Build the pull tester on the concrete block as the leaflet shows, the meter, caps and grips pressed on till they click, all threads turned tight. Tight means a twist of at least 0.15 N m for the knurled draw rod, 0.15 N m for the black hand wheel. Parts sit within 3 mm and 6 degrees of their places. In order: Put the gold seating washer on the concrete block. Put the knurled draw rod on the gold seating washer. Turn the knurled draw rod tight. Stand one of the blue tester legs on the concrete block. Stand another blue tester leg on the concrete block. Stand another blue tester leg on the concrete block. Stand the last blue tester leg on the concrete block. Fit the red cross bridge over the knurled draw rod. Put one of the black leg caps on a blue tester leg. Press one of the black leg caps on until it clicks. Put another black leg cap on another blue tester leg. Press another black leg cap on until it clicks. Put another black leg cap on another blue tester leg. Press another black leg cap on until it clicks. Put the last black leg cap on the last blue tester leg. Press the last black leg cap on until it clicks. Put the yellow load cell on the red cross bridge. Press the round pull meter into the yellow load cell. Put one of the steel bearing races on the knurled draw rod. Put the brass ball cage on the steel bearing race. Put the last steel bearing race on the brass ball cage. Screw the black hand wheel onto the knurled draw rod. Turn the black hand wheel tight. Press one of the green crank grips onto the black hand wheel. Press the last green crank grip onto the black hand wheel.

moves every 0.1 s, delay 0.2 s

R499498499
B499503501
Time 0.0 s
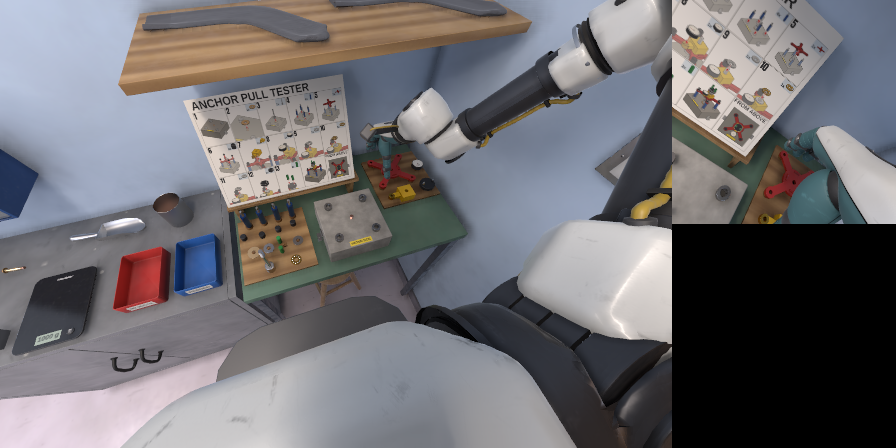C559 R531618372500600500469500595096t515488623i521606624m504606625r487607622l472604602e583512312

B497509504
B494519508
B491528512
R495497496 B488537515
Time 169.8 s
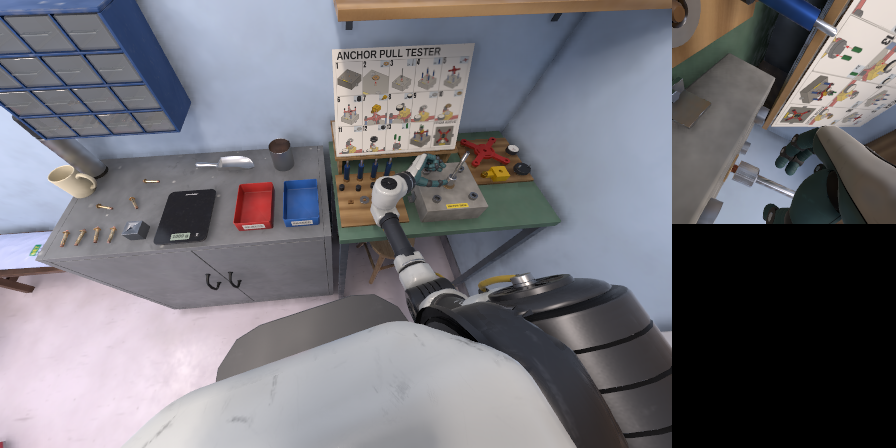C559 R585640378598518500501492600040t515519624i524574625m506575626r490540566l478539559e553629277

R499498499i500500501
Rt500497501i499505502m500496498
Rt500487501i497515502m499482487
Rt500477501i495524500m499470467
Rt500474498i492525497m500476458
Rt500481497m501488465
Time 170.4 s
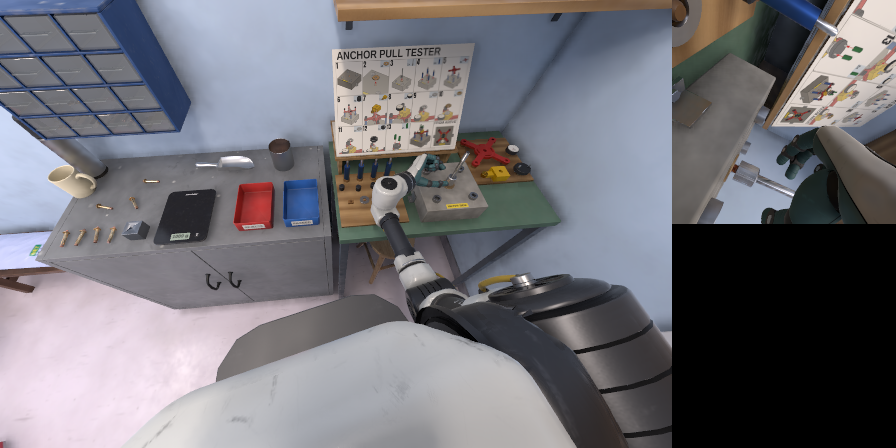C559 R585640378598518500501492600047t515512626i522585627m506562618r490540566l478539559e553629277

Rm501498481
Rm500500492
Rm500500497
R499498498501500500500t500509501i500495501
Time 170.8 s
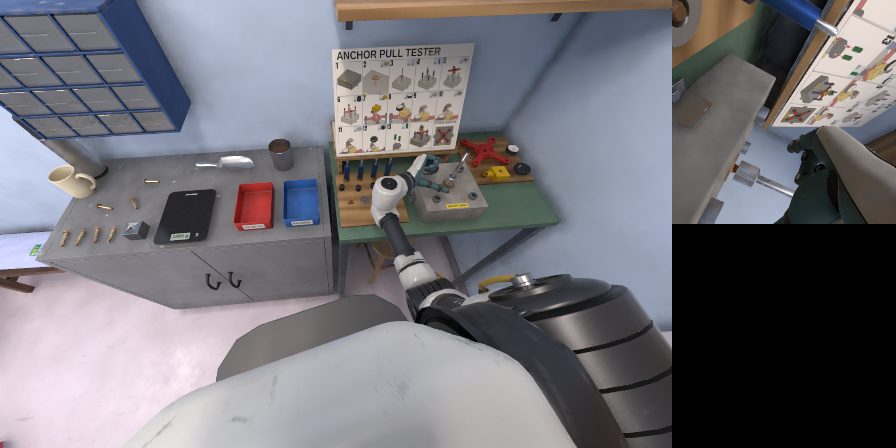C559 R585640378598518500501492600071t515489623i515605624m506544576r490540566l478539559e553629277

R500498494504502504500t500516501i500489501
R500497489507504509500i500487501
R501497484511506516500t500512500i500487500
R501497481513507520500t500513500i500487500
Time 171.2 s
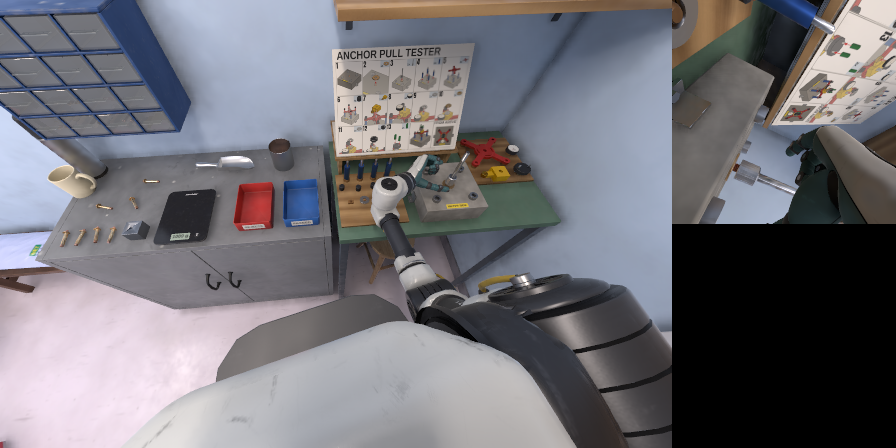C559 R585640376598521499503490599055t515500624i515596625m506544574r490540566l478539559e553629276

R503497479515509522500t500515500i500487500
R503497481515510523500t500512500i500487500
R504498483516510524500t500503500i500496500
R505498486516510524500t501511498i501488498m500500498r500501498l501500498
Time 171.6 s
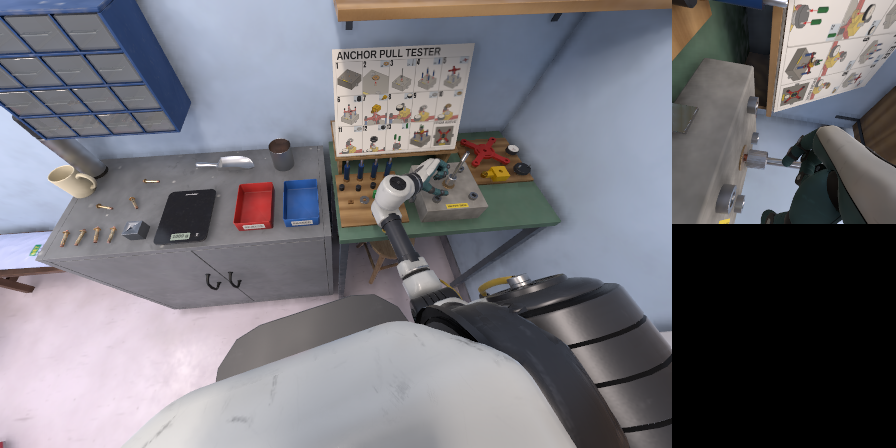C559 R585640369588547496518475595031t515516624i515580625m506544574r490540566l478539559e555630272

R506498488516510524500t500501500i500497500m500500501r500501500l501500500
R507498491517510524500t500502500i500496500m500500501
R508499494517510525500t501511498i501488498m500500498r500500499l500500499
R509500497517510525500t500499500i499501500m500501500r500499500l500500501
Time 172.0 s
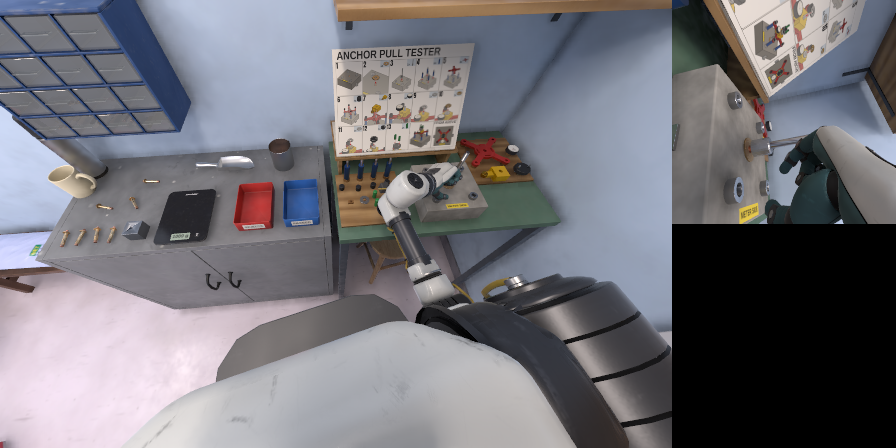C559 R587641364568574499540465585020t515522624i516571625m506543574r490541565l479539559e561630269

R509500500516510525500m500500501
R509500502516510525500m500500502r500500501l500500501
R509500505516510525500
R510501508516510524500
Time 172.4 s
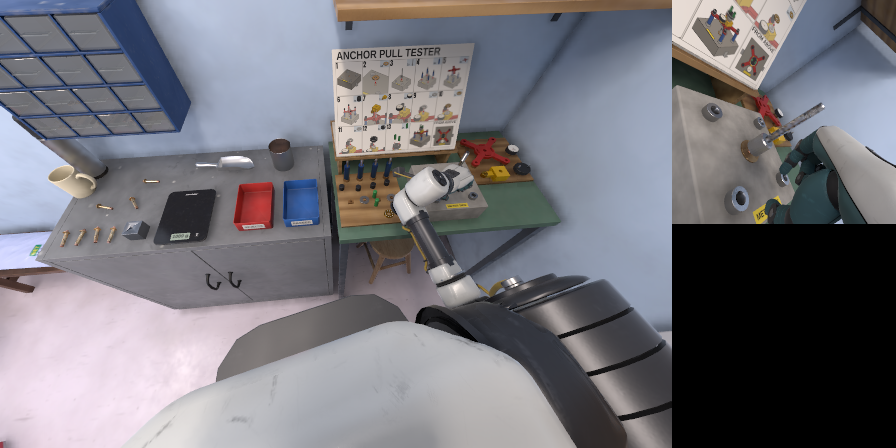C559 R589643364540591510563465570020t515523624i515571625m506544574r490540566l479539560e572627266

R511502511516510524500
R511502513516510524500
R511502515516509523500
R510502517515509522500
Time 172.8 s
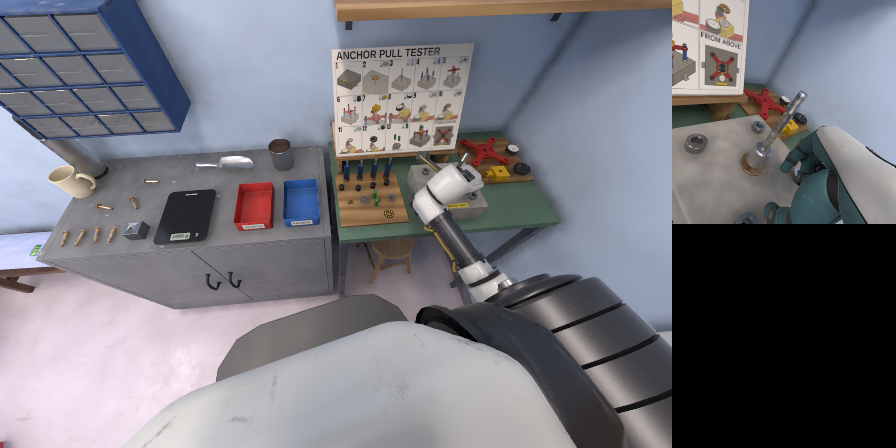C559 R593644368511596527581476553022t515521624i515573625m506544575r490540566l479539560e587620265

R510503517513508519500
R508502516511507517500
R506501514509505513500
R504501511507504510500
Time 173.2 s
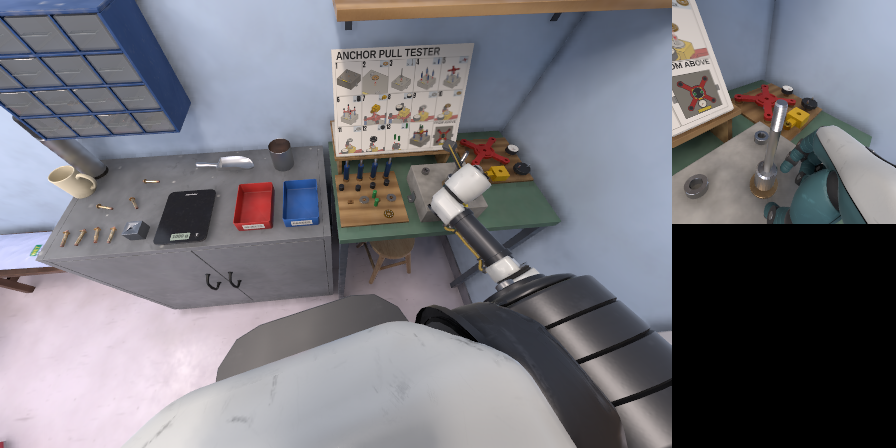C559 R596646375489589545591491540022t515521624i515573625m506544575r490540566l479539560e598612265

R502504508
R497506507502501502500
R483505507
R473502506
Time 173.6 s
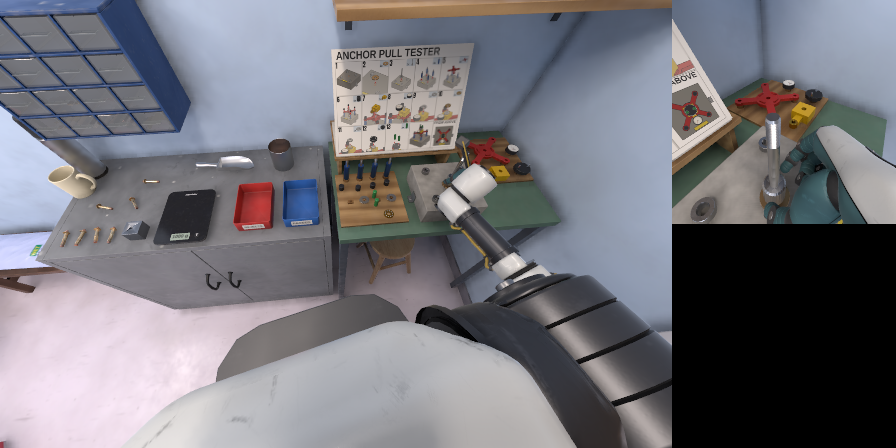C559 R597647380481583552593499536022t515521624i515573625m506544575r490540566l479539560e600610266

R481499498
R496499488
R506499478i501491500
R510499476i500488499
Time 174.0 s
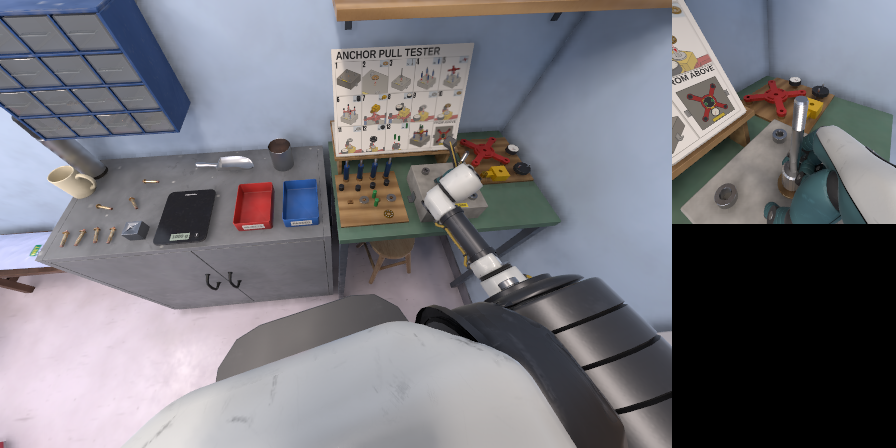C559 R591648381481583553593499536026t515521624i515581626m506544575r490540566l479539560e591616267

R524499490i500485499
R536498509i501486499
R528498521i500498500
R507499522i500503500
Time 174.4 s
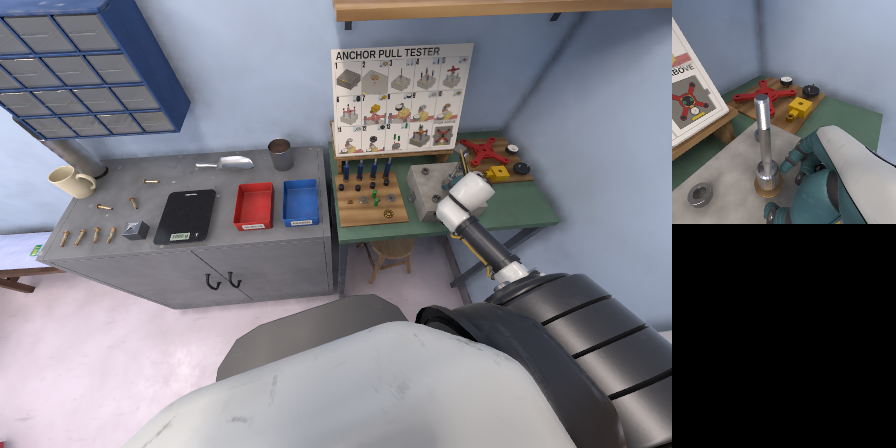C559 R598648377481583553593499535022t515521624i515571625m506544574r490540566l479539560e600610263

R493499522i499505500
R487501523t508506501
R472503512t513510501
R460503495t513516501
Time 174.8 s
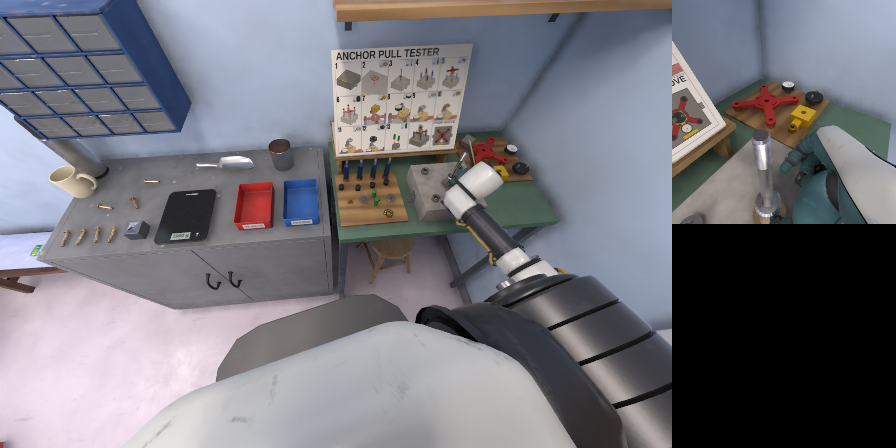C559 R602647384479583552593500536033t504510623i515572625m506544575r490540566l479539560e601608270

R470500480t505508500
R486498477t499500500m500498500
R502499477i500497500m500498499
R509499476t497497500i500491500m500499500
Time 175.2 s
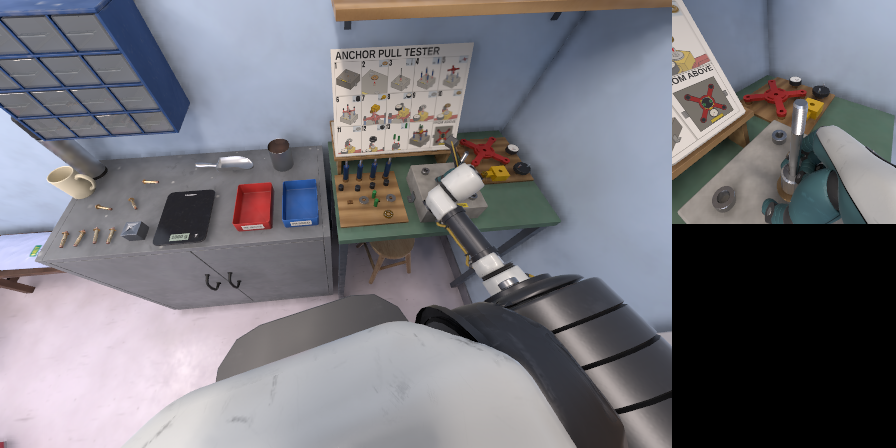C559 R591648381480583553593499536024t518523625i515579626m506544575r490540566l479539560e591616267

R523499490i500486499
R537498509i500487499
R528498521i500496500
R507499522i500501500
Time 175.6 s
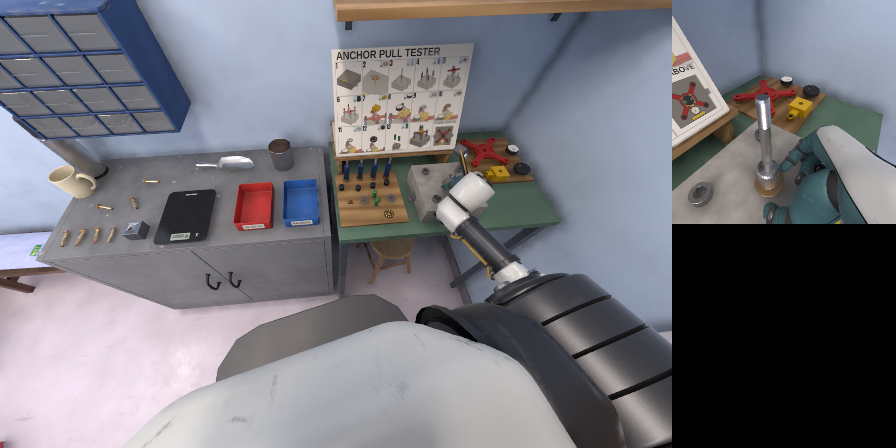C559 R598648377481583553593499536023t515520625i515572625m506543575r490540566l479539560e601610263

R492500522t503504500i500503500
R487501523t508507500
R472503511t512513500
R461502493t511517500
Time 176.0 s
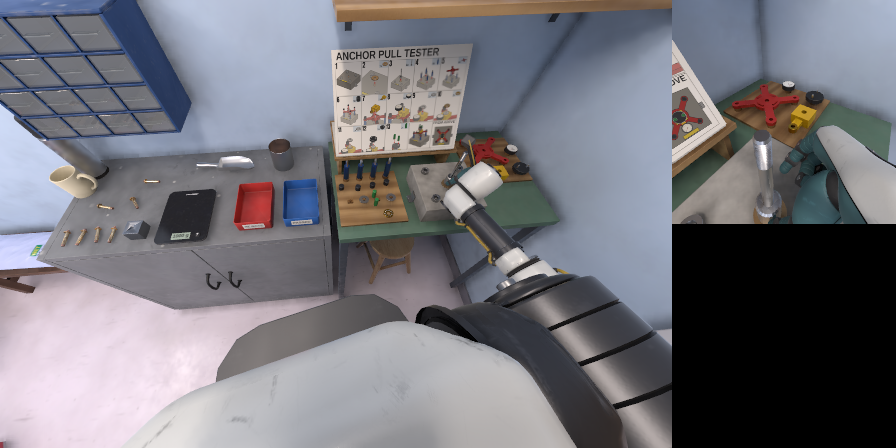C559 R601648385479583552593500536034t507509624i515572625m506543575r490540566l479539560e600609270

R470500479t503507500
R486498478t499500500m500499500
R502499477t497497500m500499499
R509499476i499491499
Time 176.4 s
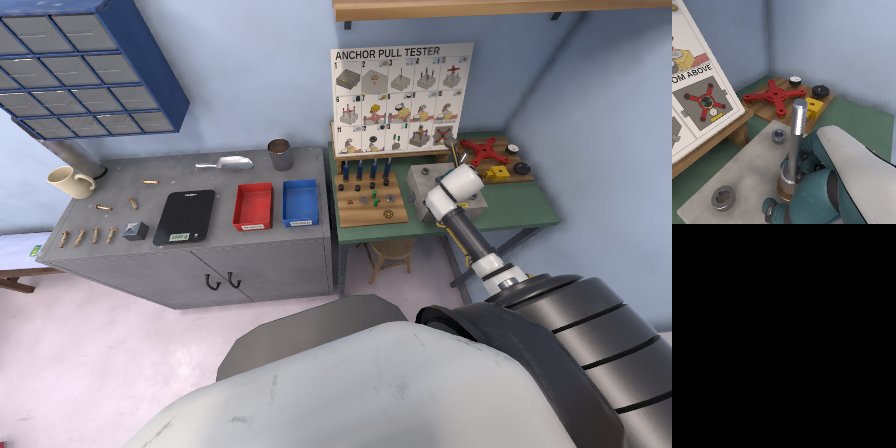C559 R591648381480583553593499536023t518524624i516578626m506544575r490540566l479539560e591616267

R523499490i499487499
R536498509t499499500i500488499
R528498521i500497500
R507498522i500501500
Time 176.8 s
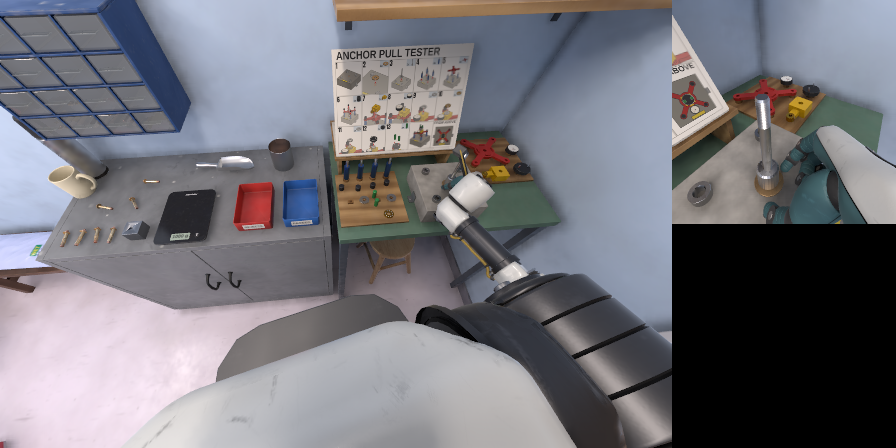C559 R598649376481583553593499536022t516521624i515573625m506543574r490540566l479539560e600610263

R492499523
R487501523t508506501i500502500
R472502511t513510501m500501500
R461503494t513517500
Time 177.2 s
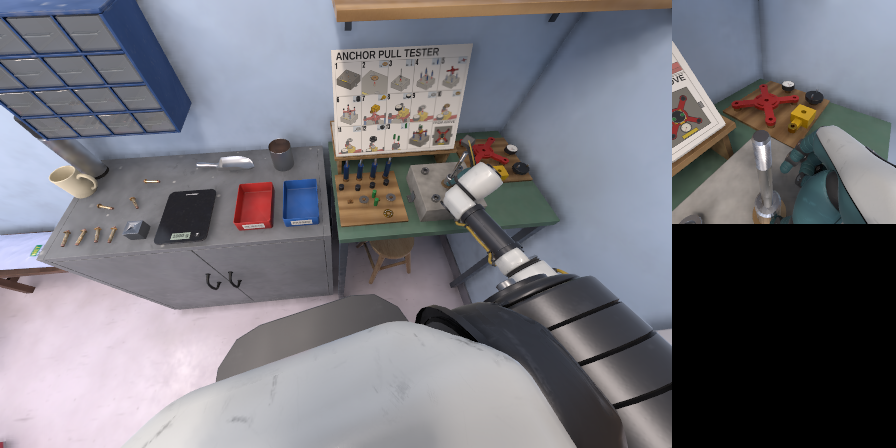C559 R602648385479583552593500536033t504510623i515572625m506543574r490540566l479539560e600609270

R470500481t505508499
R487497478t499500500
R502498477m500499500
R508499476i499491499
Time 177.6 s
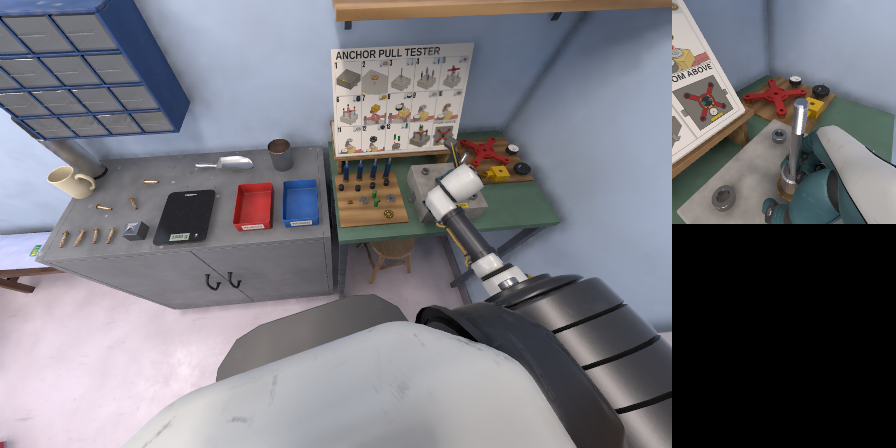C559 R591649381480583553593499536023t518523624i515579626m506544574r490540566l479539560e591616267

R523498490t498499500i499487499
R536498509t499499500i501488499
R528498521i500497500
R507499522i500501500
